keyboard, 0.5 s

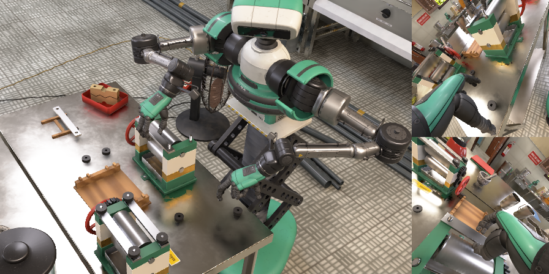R -90 1005 1271, 1 100 -1, -81 0 -59, 28, tips 14 27 124, 23 70 126, 6 69 125, -10 42 58, -21 40 53. L 185 1106 1113, 0 100 1, 100 0 4, 96, tips 15 12 123, 24 -106 124, 6 -106 125, -10 -40 66, -22 -39 60. Base. Camera 1183, 5 62 78, 100 -7 0

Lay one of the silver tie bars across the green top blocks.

R> a2 r28 w2 z10 thumb 1 -3 0 index 1 0 0 ring 0 -1 5 little -1 0 2
